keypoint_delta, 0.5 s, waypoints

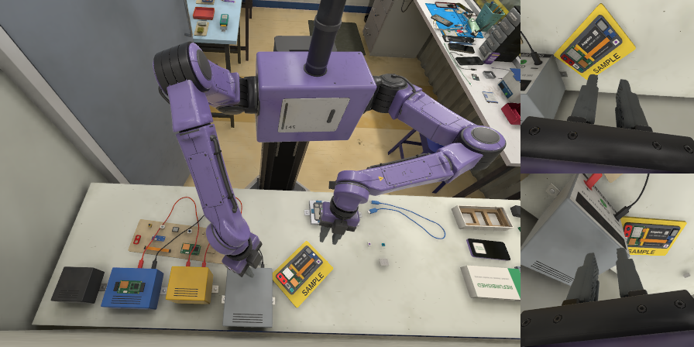R 9 733 141, 26 95 -16, 52 0 85, 27. L 234 734 226, -6 95 -30, 98 0 -18, 27. Base. Camera 931, 4 86 51, 100 -4 0

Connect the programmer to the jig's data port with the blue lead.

R501500501500501500500501500 L501500500500499501500499500 B500500678
